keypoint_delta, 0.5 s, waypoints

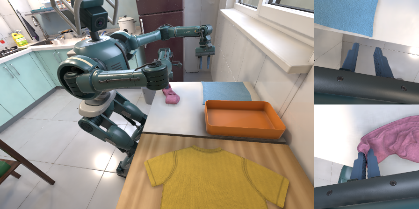R 4 466 769, -3 100 7, 33 7 -94, 5. L 258 404 856, 2 98 -18, -97 6 23, 30. Base. Camera 1269, -7 62 78, 99 12 0

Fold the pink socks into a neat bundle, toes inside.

R517476399510478568494489578 L500500500 B500500500
